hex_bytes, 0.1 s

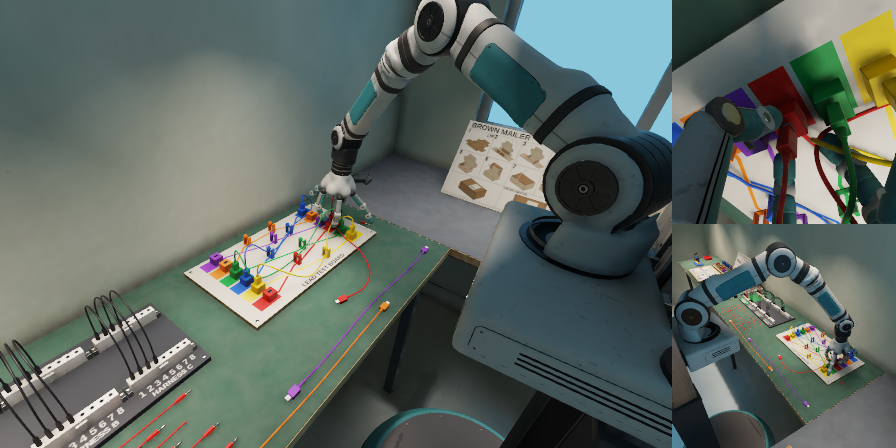R 28 552 917, -9 100 -1, -50 -5 -87, 36, tips 0 -16 147, 111 -36 129, 21 29 149, -15 22 147, -110 -36 130. Base. Camera 1367, 4 54 84, 100 -7 0

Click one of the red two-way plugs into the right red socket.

7F380A7DB800800800D36800800800800800800800800800800800800800800800800800800
